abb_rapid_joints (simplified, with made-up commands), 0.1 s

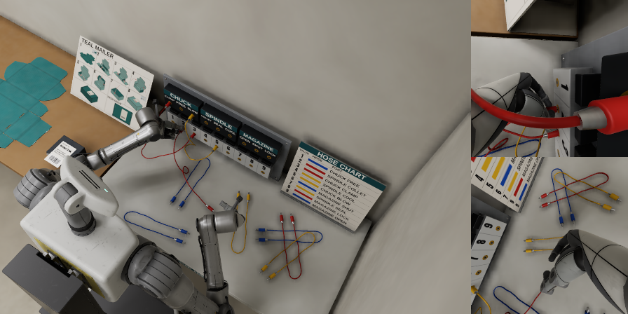R joints 4 29 -19 138 22 -98 141, 512 -221 131, 48 69 -54, 18 -68 -71, 11, tips 16 31 122, 18 70 123, 7 47 80, -11 43 71. L joints 30 23 -24 91 32 -76 155, 746 173 74, 62 -67 -40, 6 -47 88, 0, tips 18 -39 122, 19 -61 123, 7 -49 67, -11 -47 60. Torso joints 773. Base. Camera -204 -547 1715, 49 23 -84, 52 -85 8
T_ROB_R: MoveAbsJ [4.2,29.3,-19.4,138.3,22.1,-98.1,141.1], v10, fine, tool0;
T_ROB_R: g_MoveTo 11.3;
T_ROB_R: Set_thumb [16.5,31.1,122.2];
T_ROB_R: Set_index [18.0,70.3,123.2];
T_ROB_R: Set_middle [6.6,46.9,80.0];
T_ROB_R: Set_ring [-10.7,43.2,71.2];
T_ROB_L: MoveAbsJ [30.0,22.7,-23.5,91.4,32.1,-76.2,155.1], v10, fine, tool0;
T_ROB_L: g_MoveTo 0.0;
T_ROB_L: Set_thumb [17.7,-38.8,122.0];
T_ROB_L: Set_index [19.0,-61.3,123.1];
T_ROB_L: Set_middle [7.0,-48.6,67.4];
T_ROB_L: Set_ring [-10.6,-46.8,59.9];
Set_torso [773.2];
Set_base [0.0,0.0,0.0];

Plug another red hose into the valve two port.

T_ROB_R: MoveAbsJ [4.3,29.2,-19.4,138.1,22.1,-98.1,141.0], v10, fine, tool0;
T_ROB_R: g_MoveTo 11.1;
T_ROB_R: Set_thumb [16.3,31.1,122.2];
T_ROB_R: Set_index [18.1,70.2,123.2];
T_ROB_R: Set_middle [6.5,47.1,80.3];
T_ROB_R: Set_ring [-10.7,43.5,70.6];
T_ROB_L: MoveAbsJ [31.3,22.3,-23.5,89.0,32.3,-75.3,154.6], v100, fine, tool0;
T_ROB_L: Set_thumb [21.8,-69.1,106.2];
T_ROB_L: Set_index [25.5,-34.4,104.2];
T_ROB_L: Set_middle [7.0,-48.6,67.3];
T_ROB_L: Set_ring [-10.6,-46.2,60.2];
Set_base [0.1,-0.1,0.0];
